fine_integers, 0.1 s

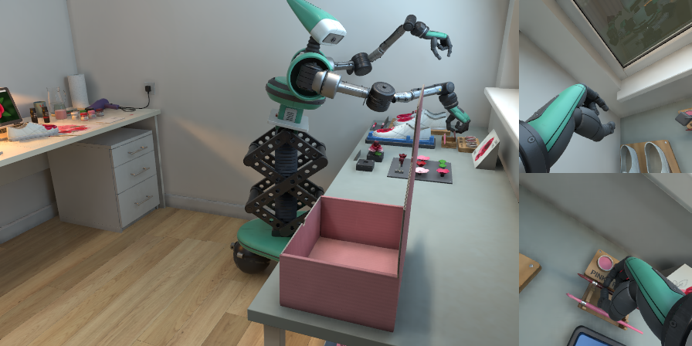R 729 -69 39, -12 20 -97, 95 -26 -17, 0, tips 18 35 107, 19 53 108, 7 44 64, -10 43 57, -22 42 51. L 699 126 365, 35 0 -94, -94 1 -35, 13, tips 15 -27 124, 15 -67 125, 6 -43 74, -10 -40 66, -21 -39 60. Base. Camera 51 -1978 519, -10 94 -34, 99 10 -2
72886,-6920,3925,-23246,-17419,-309,0,1822,3543,10670,1893,5264,10816,656,4446,6358,-985,4294,5679,-2158,4177,5129,69926,12606,36484,-20121,20396,-3579,1345,1531,-2657,12383,1506,-6661,12534,643,-4342,7384,-988,-3996,6620,-2105,-3927,5954,0,0,0

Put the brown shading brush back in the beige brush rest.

72906,-6961,3962,-23269,-17461,-332,0,1822,3743,10570,1993,4964,10616,651,4439,6395,-996,4246,5722,-2078,4131,5159,69902,12603,36504,-20119,20397,-3586,1370,1531,-2672,12381,1485,-6685,12569,643,-4357,7321,-994,-3988,6615,-2159,-3928,5941,2,-14,2
